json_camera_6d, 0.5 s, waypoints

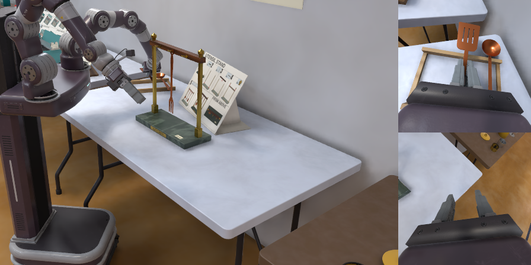R -204 -116 1533, 69 73 2, -1 3 -100, 48. L -285 -336 2551, -25 28 93, 95 -9 28, 9. Base. Camera 1622, 3 -91 -42
{"right": {"position": [-0.204, -0.116, 1.533], "rotation": [0.726, -0.687, -0.023, -0.005, 0.027, -1.000], "gripper": 0.048}, "left": {"position": [-0.285, -0.336, 2.551], "rotation": [-0.163, -0.957, 0.240, 0.955, -0.091, 0.283], "gripper": 0.009}, "base": [0.000, 0.000, 0.000]}

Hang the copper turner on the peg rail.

{"right": {"position": [-0.204, -0.116, 1.533], "rotation": [0.726, -0.687, -0.022, -0.004, 0.027, -1.000], "gripper": 0.048}, "left": {"position": [-0.280, -0.359, 2.424], "rotation": [-0.384, -0.653, 0.653, 0.923, -0.296, 0.246], "gripper": 0.000}, "base": [0.000, 0.000, 0.000]}
